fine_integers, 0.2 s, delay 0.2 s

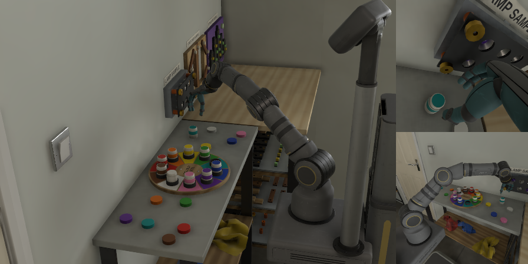R 548 -369 115, 10 14 -98, 81 -59 -1, 50, tips 13 8 105, 18 70 106, 4 71 105. Base. Camera -4 1459 952, 26 -86 -44, -96 -27 -4
54783,-36930,11502,-27167,-13834,-2327,4988,1258,795,10469,1807,7016,10554,358,7070,10544,0,0,0

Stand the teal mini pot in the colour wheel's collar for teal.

55786,-37080,8195,-27411,-13522,-2435,5026,1260,771,10467,1799,7041,10553,366,7014,10546,13,-13,4
